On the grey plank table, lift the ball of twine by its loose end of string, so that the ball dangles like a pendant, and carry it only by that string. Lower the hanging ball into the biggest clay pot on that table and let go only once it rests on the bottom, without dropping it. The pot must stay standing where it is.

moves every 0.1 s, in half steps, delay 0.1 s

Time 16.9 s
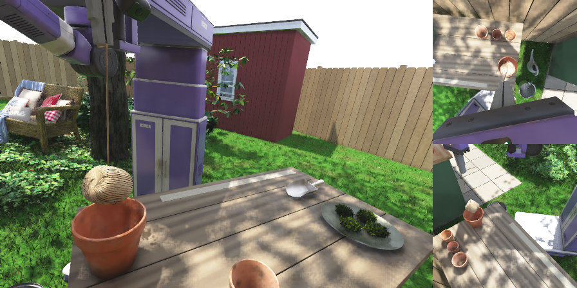C517 R450492345504600499435502424001e371456364

R491564495e487532490
R496578501e484542488
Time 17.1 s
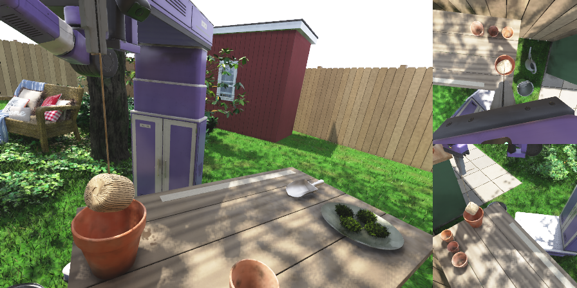C517 R448497344500600500434500425001e370457364

R498584502e484546488
R500582502e485544490
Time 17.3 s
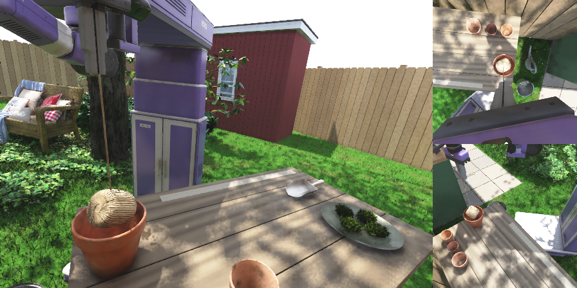C517 R448506344500600500434500425001e368462362

R500570502
R498554502
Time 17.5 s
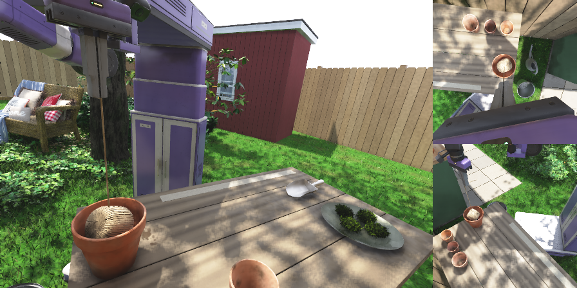C517 R448515344500600500434500425001e367467361

R498538502
R498528502
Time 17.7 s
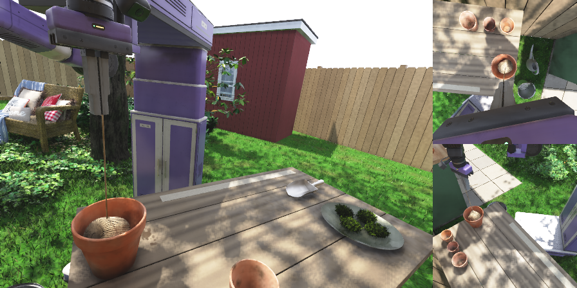C517 R448522344500600500434500425001e366471360

R500522502
R500524502
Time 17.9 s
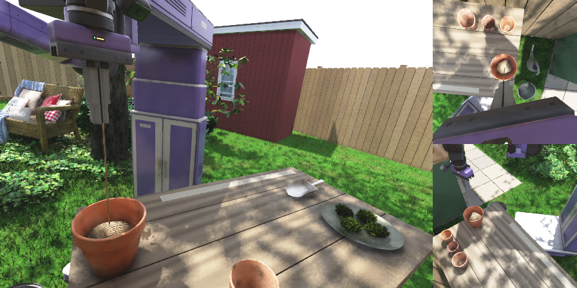C517 R448526344500600500434500425001e366473360

R500530502
R498536502
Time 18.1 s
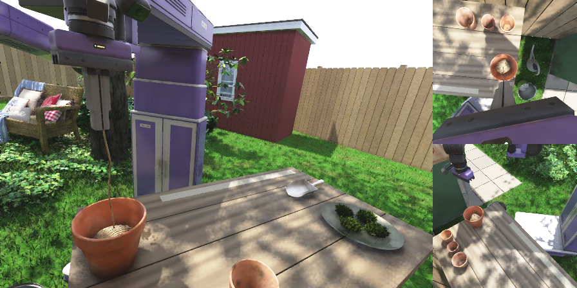C517 R448529344500600500434500425001e365475360

R498536502e496514499
R498532502
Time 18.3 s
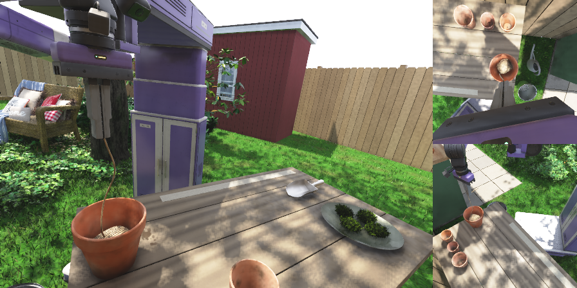C517 R448533344500600500434500425001e365478359

R498516500
R500504502
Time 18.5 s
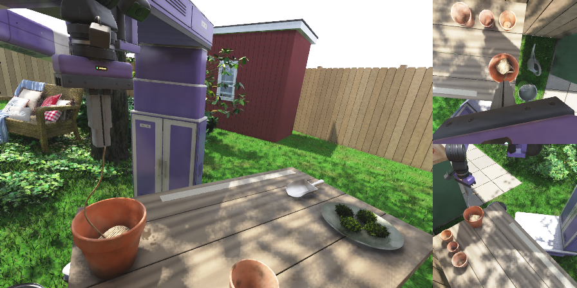C517 R448537344500600500434500425001e365479359

R500498502
hold
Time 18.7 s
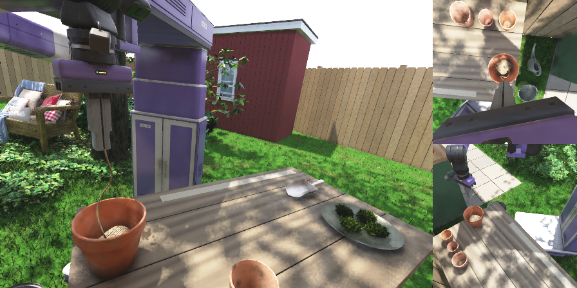C517 R448538344500600500434500425001e365479359

hold
hold
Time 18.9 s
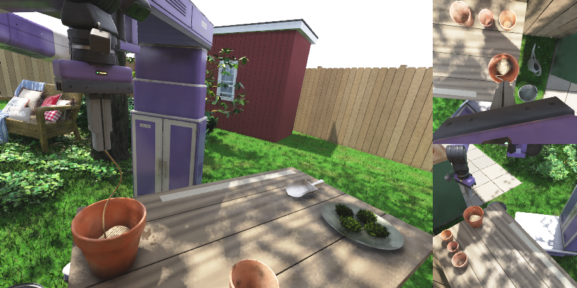C517 R448538344500600500434500425001e365479359

hold
hold
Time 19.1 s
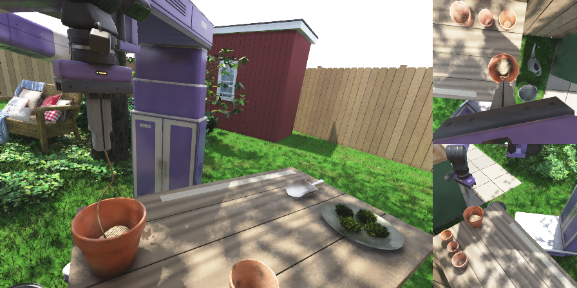C517 R448538344500600500434500425001e364479359

hold
hold
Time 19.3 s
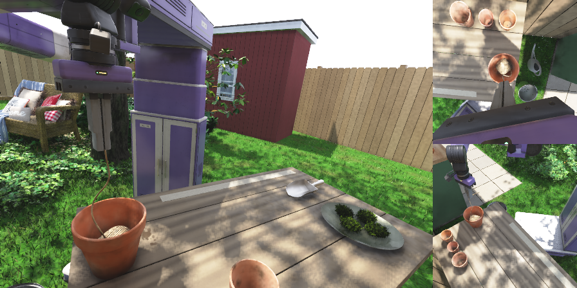C517 R448538344500600500434500425001e364479359

hold
hold
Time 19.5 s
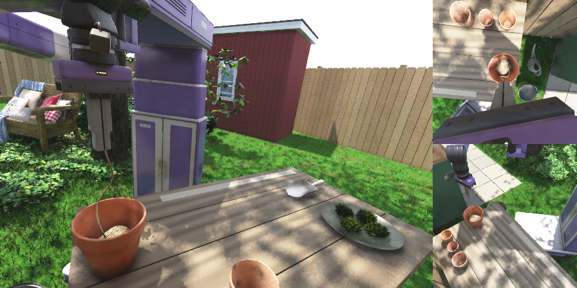C517 R448538344500600500434500425001e364479359

hold
hold
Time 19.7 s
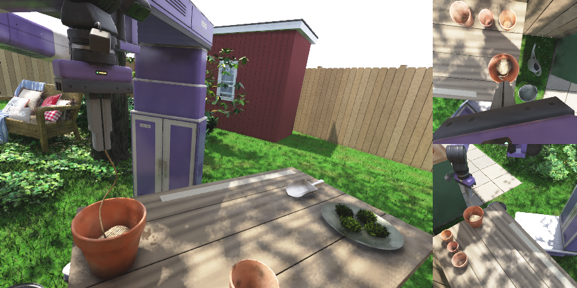C517 R448538344500600500434500425001e364479359

hold
hold
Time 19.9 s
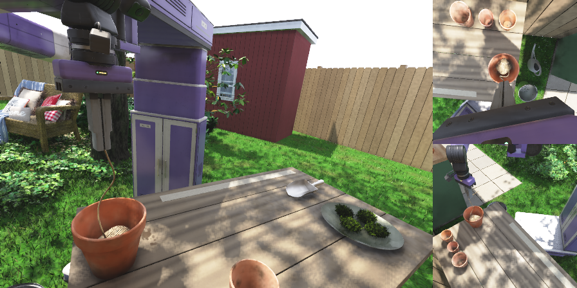C517 R448538344500600500434500425001e364479359

hold
hold
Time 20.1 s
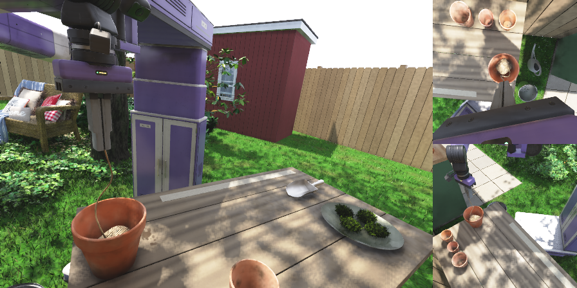C517 R448538344500600500434500425001e364479359

hold
hold
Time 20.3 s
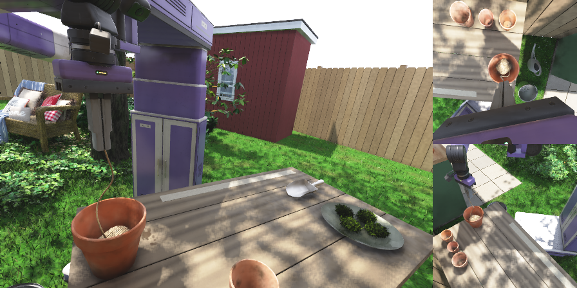C517 R448538344500600500434500425001e364479359

hold
R500496502500500500540
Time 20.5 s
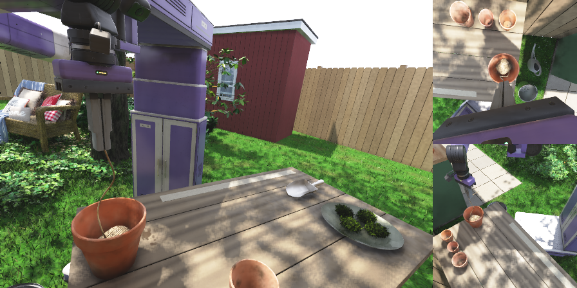C517 R448538344500600500434500425001e364479359

R498496502500500500540
R498498502500500500540
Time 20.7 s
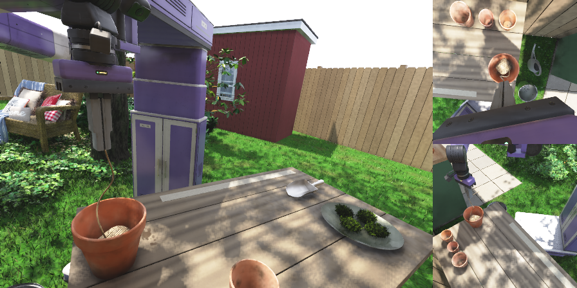C517 R448538344500600500434500425012e365479359

R498498502500500500532
hold
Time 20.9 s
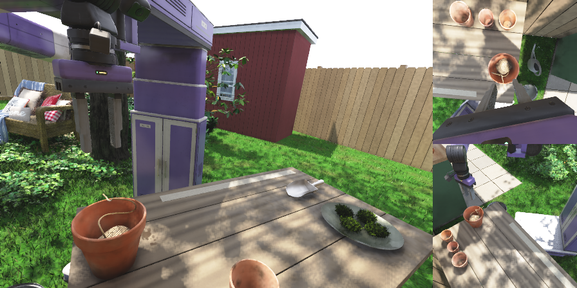C517 R448538344500600500434500425051e364479359

hold
hold
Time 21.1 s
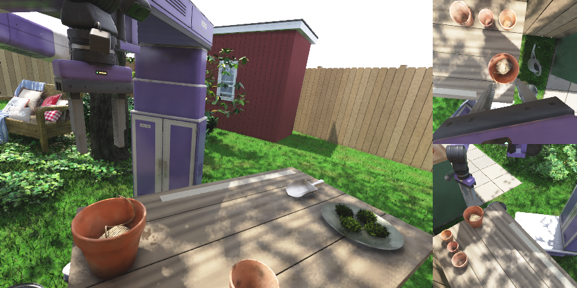C517 R448538344500600500434500425055e364480359

R499488504
R495476511
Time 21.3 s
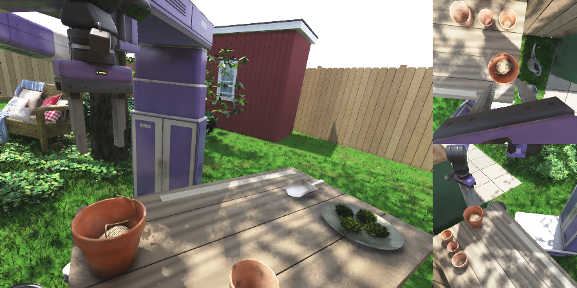C517 R448538344500600500434500425055e364480359

R488458520
R483440526
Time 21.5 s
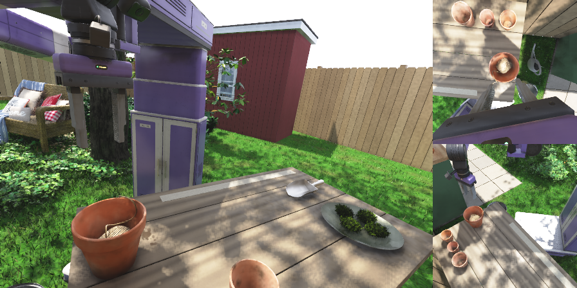C517 R447535346500600500434500425055e364478359

R485440526
R489452522
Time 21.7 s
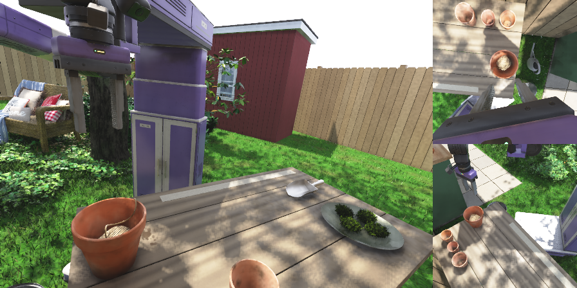C517 R446528348501600500434500425055e362475360

R492470513e495478507
R497486506
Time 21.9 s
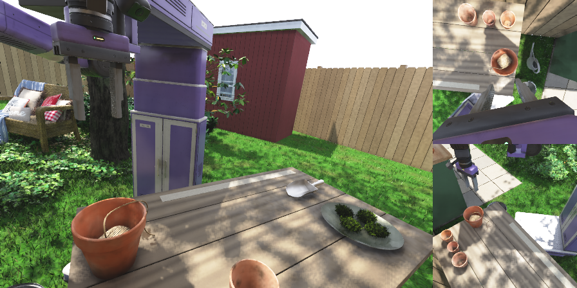C517 R445523350500600500434500425055e362473361

hold
hold
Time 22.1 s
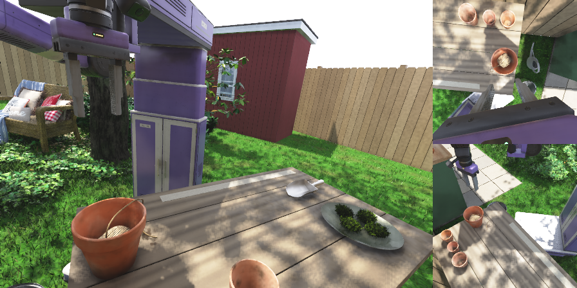C517 R444523351500600500434500425055e361471362

hold
hold
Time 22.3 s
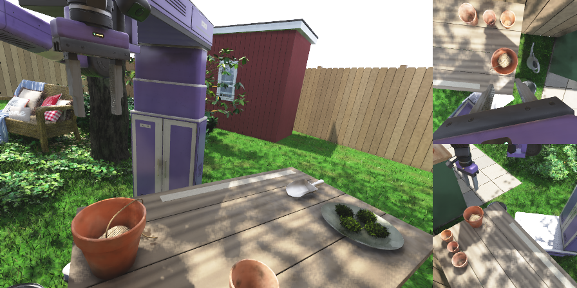C517 R444523351500600500434500425055e361471362

hold
hold
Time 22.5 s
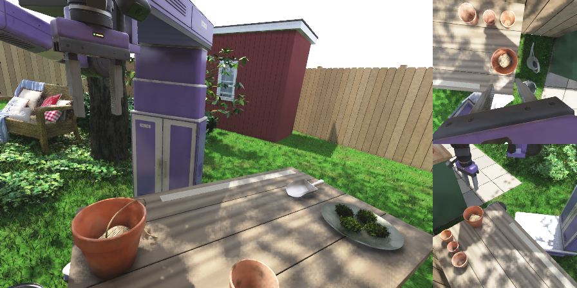C517 R444523351500600500434500425055e361471362

hold
hold
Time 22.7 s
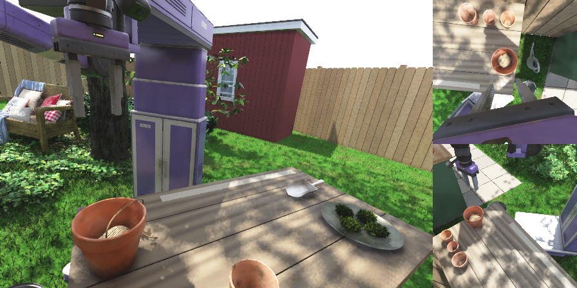C517 R444523351500600500434500425055e361471362

hold
hold
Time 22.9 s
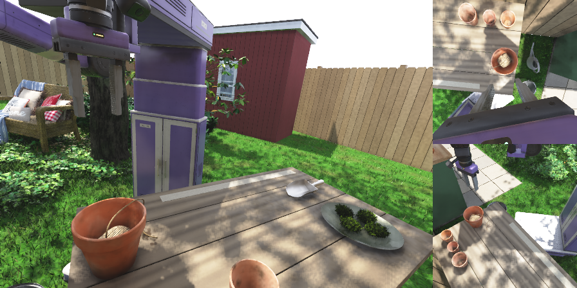C517 R444523351500600500434500425055e361471362

hold
hold
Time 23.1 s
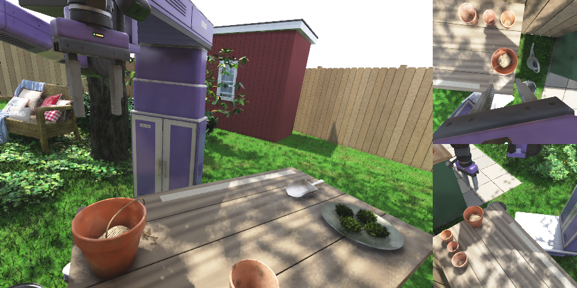C517 R444523351500600500434500425055e361471362

hold
hold
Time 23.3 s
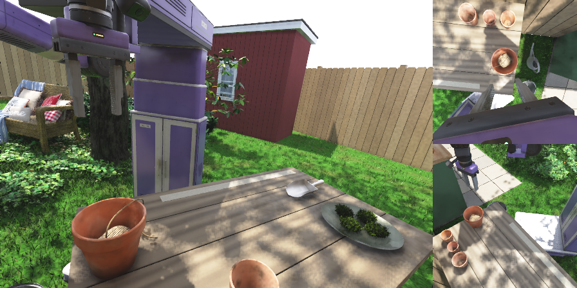C517 R444523351500600500434500425055e361471362

hold
hold
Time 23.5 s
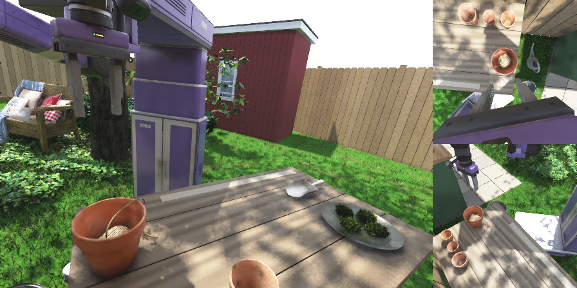C517 R444523351500600500434500425055e361471362

hold
hold
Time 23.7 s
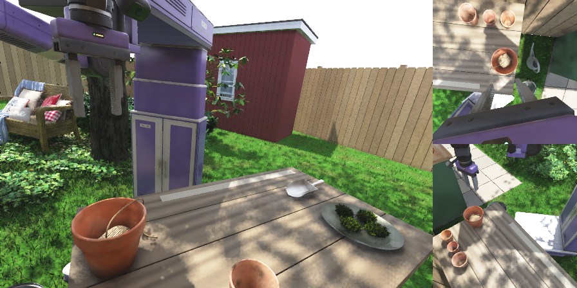C517 R444523351500600500434500425055e361471362

done
